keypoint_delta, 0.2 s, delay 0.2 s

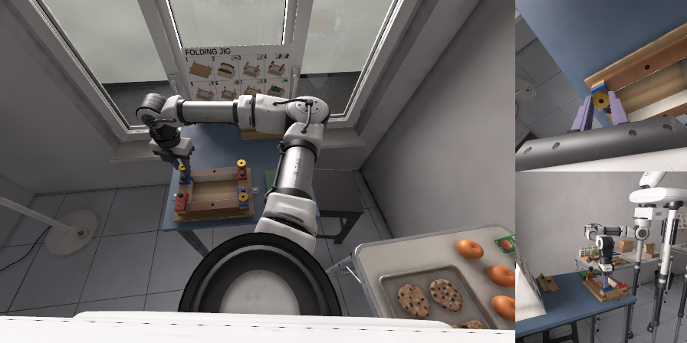R -252 535 397, -1 100 -1, 98 1 -19, 27. Base. Head 1 55. Camera 627, 0 82 58, 100 0 0

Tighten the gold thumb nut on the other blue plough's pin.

R502500500527500521464500478 B500500500
